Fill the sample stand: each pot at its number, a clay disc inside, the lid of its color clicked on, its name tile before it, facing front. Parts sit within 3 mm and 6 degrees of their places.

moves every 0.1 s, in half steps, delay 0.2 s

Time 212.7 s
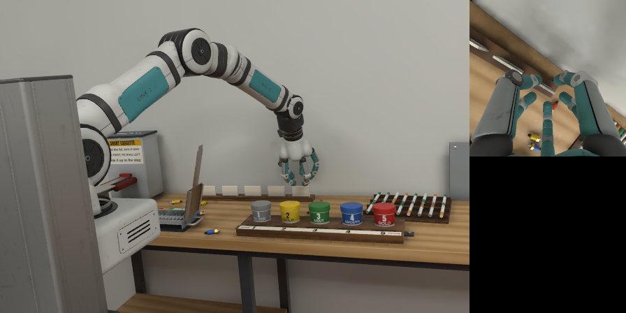C511 R545592611513593535579512440044t500470647i528491647m518524646r482524646l472491646e474493519

hold
hold
hold
R501496497
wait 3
R501506502t500503500i498501500m498498500r502498500l502501500
R502514503t500504499i495501499m497497499r503497499l504501499
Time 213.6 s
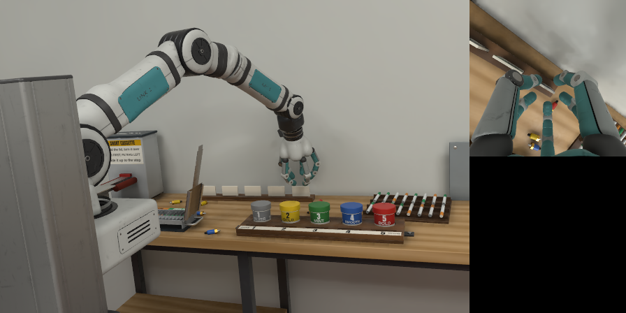C511 R545592611513593535579512440044t500470647i528491647m518524646r482524646l472491646e475493519

R502528503t500502500i499500500m499500500r501500500l501500500
R502534503t500501500i498500500m499499500r501499500l501500500
R501530502i500500501
R500518500
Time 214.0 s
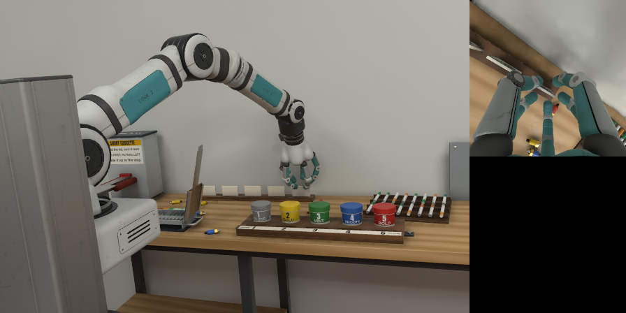C511 R546596612513593535579512440039t500473646i526492646m516522646r484523646l474491646e475496520

R499508498
hold
hold
Rt500502500i497501499m500499500r500499500
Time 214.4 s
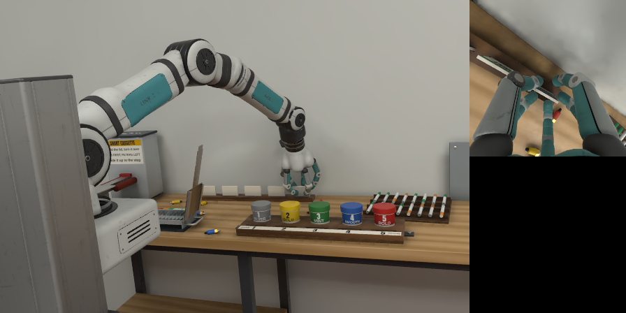C511 R546600612513593535579512440038t500473647i525492647m515522646r484522646l474491646e476499521

Rt500505500i494502499m498496500r502496500l504502500
Rt500508500i491503499m495494500r504494500l507503500
Rt500510500i489504500m494492500r506492500l510503500
Rt500505500i496502500m494492500r506491500l510503500
Rt500505500i495502500m497496500r503496500l505501500
Rt500501499i498500499m499499499r501499499l502500499
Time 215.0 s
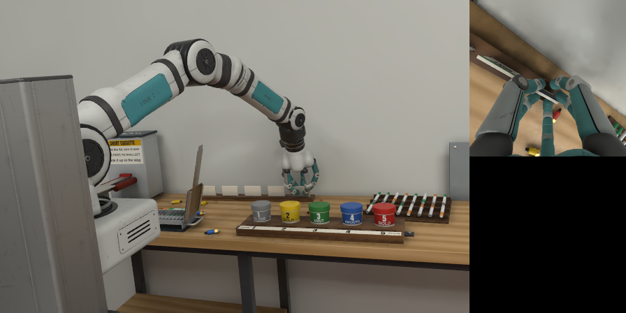C511 R546600612513593535579512440024t500481647i518494647m512517647r488517647l480494647e476499521

Rt500506497i492502496m496495496r504495496l507502496
Rt500510495i487504492m492489492r508489492l514504492
Rt500512493i484505490m490487490r511486490l517505489
Ri488504492
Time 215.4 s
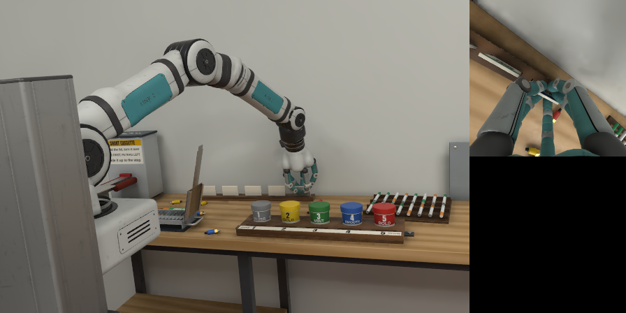C511 R546600612513593535579512440016t500485646i513496646m510512646r490513646l484495647e476499521

Rt500507496i492503495m493492494r508491493l512503493
R500498496t500505497i496502497m494495496r506493495l509502495
R499498494
R498498492
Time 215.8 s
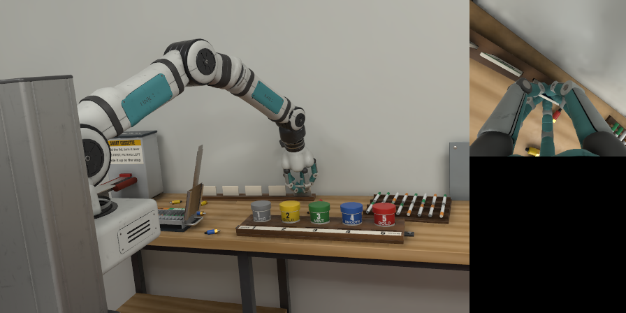C511 R546600612513593535579512440010t500488645i506497642m508509644r491511645l486497645e476499521

R497496490
R497496490t500506497i495502497m494494495r507492494l510502494
R495496491t500508496i493503496m493492494r508491493l512502493
R496496493t500509495i491504494m492491493r509489492l514503492
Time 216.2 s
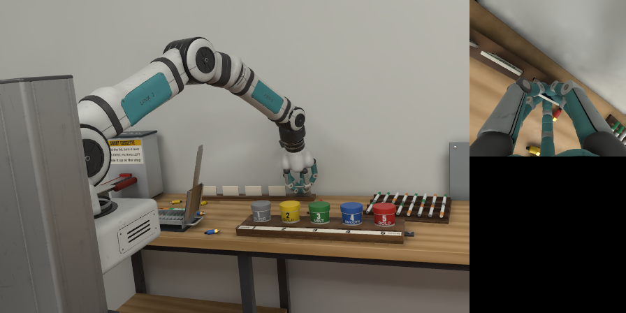C511 R546600611513593535579512440010t500487645i507497642m508509644r491511645l486497645e476498520

Rm491490492r509489491l514503491
hold
hold
R499490494
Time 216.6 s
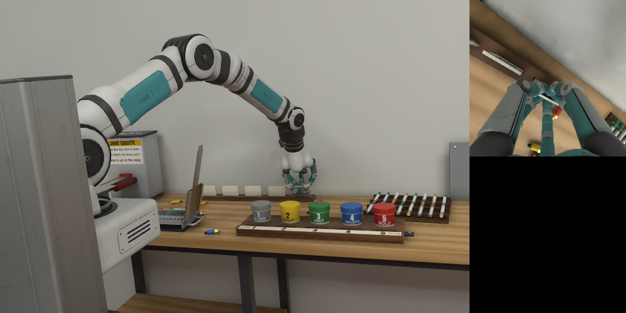C511 R545600610513593535579512440010t500487645i506497642m508509644r491511645l486497645e476496520

R495480489
R492466479499496498500t500507496i494503496m493493494r507491494l512502493
R490452471498488497500t500505497i496502497m494495496r506494495l509501495
R489438460497468490500
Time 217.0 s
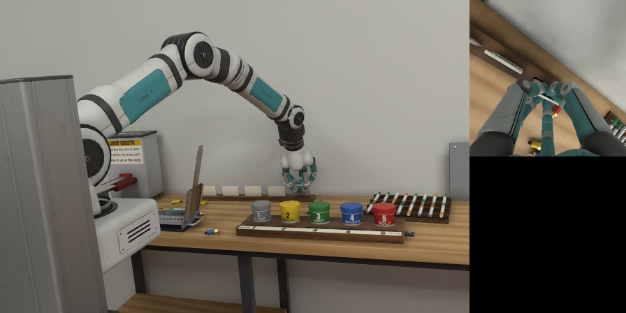C511 R545598609513593535579512440009t500487645i506497642m508508644r492510644l487497645e475495519

R490432450496448486500
R495438438494438483500t500506497m493494495r506492495
R500450430493434481500t500508496i493503496m492493494r507491494l512502494
R506466429495434480500t500509495i492504494m491491492r508490492l514502492
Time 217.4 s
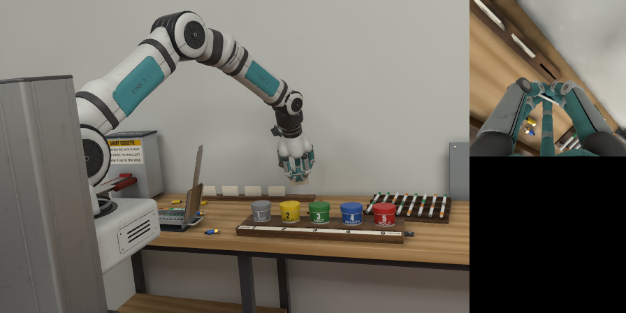C511 R543586601511592536591505460010t500487645i507497642m509509644r491511644l486497645e472483512

R510478428496434482500i491504494r509489492l514503491
R514490426494432483500
R517496429493432481500
R518502430493434481500
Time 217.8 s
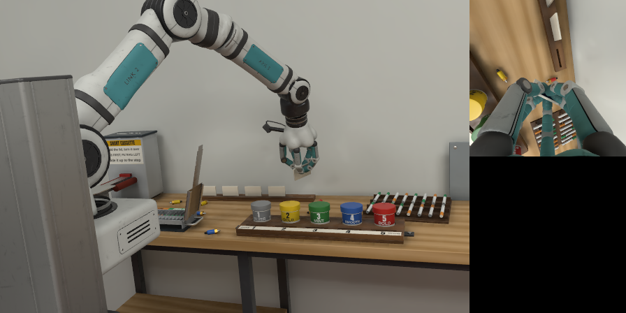C511 R544578586507593537599490507009t500488645i506497642m508508644r492510644l487497645e471474503

R517502431495434480500
R517502431495432480500
R517502431495432480500
R515504432493434481500
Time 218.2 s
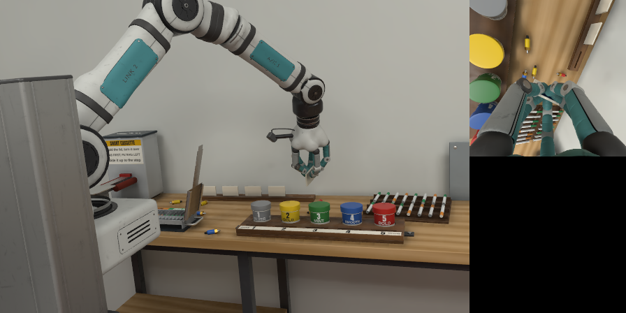C511 R547579571502594535581478554009t500488645i506497642m508508644r492510644l487498645e473472496

R516502434493434481500
R518502433495434480500
R517502431495434480500
R516502430494434478500
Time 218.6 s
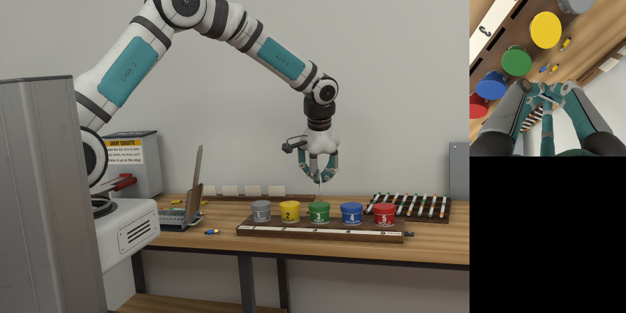C511 R551580556499595532541471587009t500488645i506497642m508508644r492510644l487498645e475471491

R516502427494432478500
R518504426493432481500
R518510426493434481500
R516522430494438483500
